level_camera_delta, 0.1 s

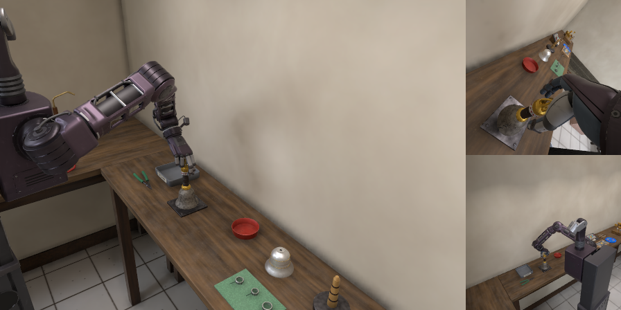R -156 612 1092, 0 100 0, 61 0 -79, 55, tips 13 5 105, 20 72 106, 5 73 105, -8 34 55, -18 33 50. Base. Camera 768, 1 46 89, 100 -1 0

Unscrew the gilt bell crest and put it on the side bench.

R499498500500499499493t500506500i500497500m500495500r500500500l500500500
